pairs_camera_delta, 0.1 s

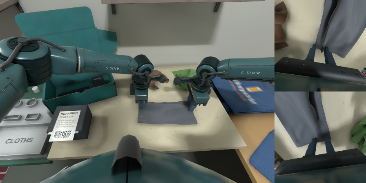R 237 62 596, 1 67 74, 1 -74 67, 28. L 16 54 603, -1 67 74, 0 74 -67, 28. Base. Head -3 48. Camera 498, 0 -67 -74

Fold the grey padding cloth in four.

R: position x=+0 y=+1 z=+2 grip=+1 | L: position x=+0 y=-1 z=+1 rotation rx=+0.1 ry=+0.0 rz=+0.0 grip=-1
